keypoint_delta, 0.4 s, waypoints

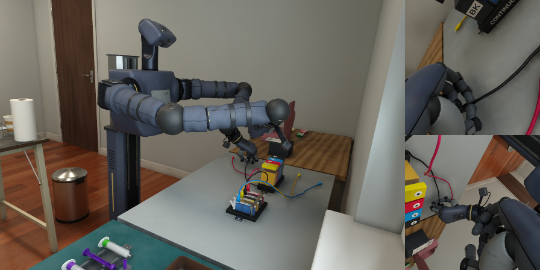R 251 230 974, 52 23 83, -79 51 35, 6, tips 18 32 107, 18 63 108, 6 44 75, -10 40 66, -21 39 59. L 249 452 1229, 13 93 35, -96 4 28, 0, tips 17 -40 104, 19 -53 106, 7 -44 68, -10 -40 60, -21 -40 55. Base. Camera 469, 1 25 97, 100 -6 0

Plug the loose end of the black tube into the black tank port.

R500500500503498498496502501t500500500i500500500m500500500r500500500l500500500 L500493500500499501500499501t502490495i502510495m500500496r500499497l500499497
